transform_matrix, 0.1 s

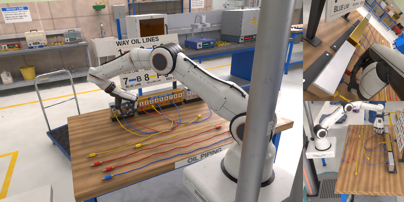R 683 186 46, -6 1 -100, -8 -100 0, 0, tips 24 56 155, 26 75 157, 9 64 89, -14 61 79, -31 59 72. Base. Camera -306 532 590, 82 -41 -41, -47 -88 -6
matrix: 0.995 -0.083 -0.055 0.683 -0.083 -0.997 0.007 0.186 -0.056 -0.003 -0.998 0.046; gripper: 0.000; thumb: 0.024 0.056 0.155; index: 0.026 0.075 0.157; middle: 0.009 0.064 0.089; ring: -0.014 0.061 0.079; little: -0.031 0.059 0.072
base: 0.000 0.000 0.000

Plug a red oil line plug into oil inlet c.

matrix: 0.995 -0.080 -0.051 0.686 -0.080 -0.997 0.007 0.186 -0.051 -0.002 -0.999 0.047; thumb: 0.026 0.066 0.150; index: 0.028 0.066 0.152; ring: -0.015 0.062 0.079; little: -0.030 0.059 0.073
